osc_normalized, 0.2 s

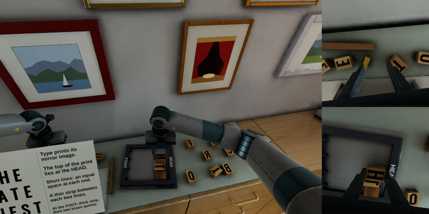R 584 -106 72, 0 0 -100, -18 -98 0, 49. L 671 363 75, 8 1 -100, 6 -100 -1, 60. Base. Camera 166 -17 719, 77 -16 -62, -20 -98 0

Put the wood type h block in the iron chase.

[0.001, 0.002, 0.000, 0.000, 0.000, 0.000, 0.37, 0.033, 0.235, -0.006, -0.003, -0.023, 0.042, 0.07, 0.000, 0.000, 0.000]
